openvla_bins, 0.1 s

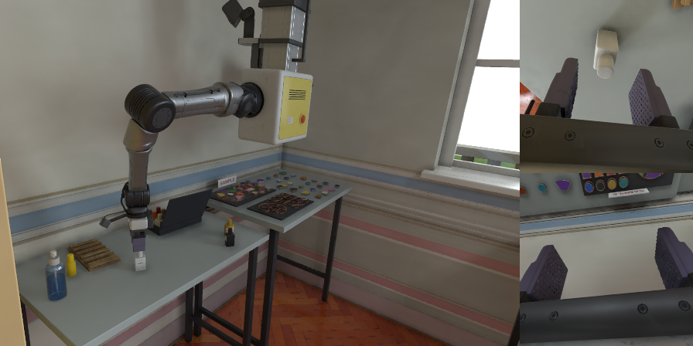R -14 -408 1724, -7 96 26, -52 19 -84, 94. L -411 237 1096, -8 96 26, -42 -27 87, 55. Base. Camera 1476, 7 -96 -26

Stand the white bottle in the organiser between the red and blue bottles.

128 128 128 128 128 128 255 128 128 128 128 128 128 150 128 128 128
